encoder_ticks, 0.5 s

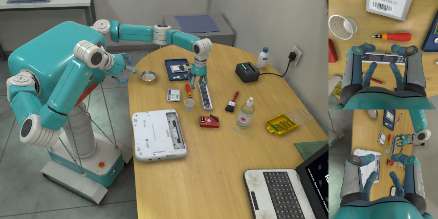R joints 92 53 -29 101 109 -85 71, 451 -81 1080, 14 71 -69, 98 1 21, 50, tips 0 -32 123, 31 0 123, 0 31 123, -31 0 123. L joints 88 45 -54 57 -99 104 -161, 622 278 831, -1 0 -100, -98 18 1, 50, tips 0 32 123, 31 0 123, 0 -31 123, -31 0 123. Torso joints 250. Base. Camera 921 -763 1674, -30 65 -69, 90 44 3
3099,2651,1723,3198,3285,1077,2858,50,0,-32,123,31,0,123,0,31,123,-31,0,123,3053,2555,1434,2699,916,3226,219,50,0,32,123,31,0,123,0,-31,123,-31,0,123,250,0,0,2048

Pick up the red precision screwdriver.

3099,2651,1723,3198,3285,1078,2858,50,0,-32,123,31,0,123,0,31,123,-31,0,123,3037,2571,1416,2752,930,3208,247,50,0,31,123,31,0,123,0,-32,123,-32,0,123,251,0,0,2048
